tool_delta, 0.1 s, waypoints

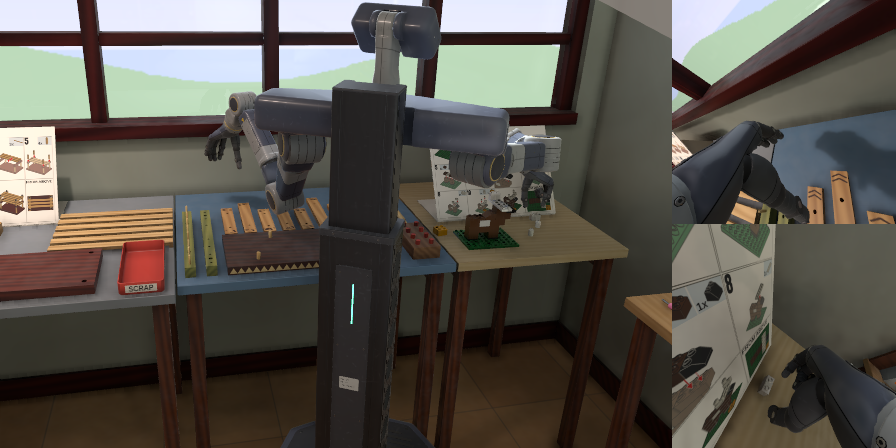R 661 742 1950, -1 100 -2, 98 1 22, 28, tips 15 17 124, 15 77 126, 7 43 74, -10 40 66, -22 40 59. L -323 637 1975, 0 100 0, 68 0 -73, 96, tips 15 12 123, 21 -106 124, 4 -106 125, -13 -107 122, -28 -104 102. Base. Camera 804, 1 39 92, 100 -3 0

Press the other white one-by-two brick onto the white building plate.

R507514512499501500499t500500500i500500500m500501499r500500500l500500500 L500500500500500500500 B500499500
